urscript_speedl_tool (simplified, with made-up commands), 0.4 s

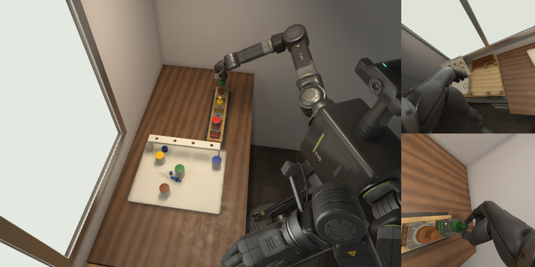R 128 1006 1189, 27 94 20, -66 3 75, 7, tips 16 31 124, 16 60 126, 6 45 63, -10 43 56, -22 42 51. L 105 594 141, 0 100 0, 96 0 28, 96, tips 15 12 123, 21 -106 124, 4 -106 125, -13 -107 122, -28 -104 102. Base. Camera 1154, 0 79 61, 100 0 0

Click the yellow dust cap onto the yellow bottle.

right: speedl(in_tool([-0.005, -0.002, -0.009, 0.00, 0.00, 0.00]), a=5)
right: rq_move(219)
right: set_thumb([-0.005, -0.008, 0.000])
right: set_index([-0.001, 0.015, 0.000])
right: set_middle([0.000, -0.005, 0.022])
right: set_ring([0.000, -0.005, 0.021])
right: set_little([0.001, -0.002, 0.011])
left: speedl(in_tool([0.000, 0.000, 0.000, 0.00, 0.00, 0.00]), a=5)
left: rq_move(0)
left: set_thumb([0.000, 0.000, 0.000])
left: set_index([0.000, 0.000, 0.000])
left: set_middle([0.000, 0.000, 0.000])
left: set_ring([0.000, 0.000, 0.000])
left: set_little([0.000, 0.000, 0.000])
set_base([0.000, 0.000, 0.000])
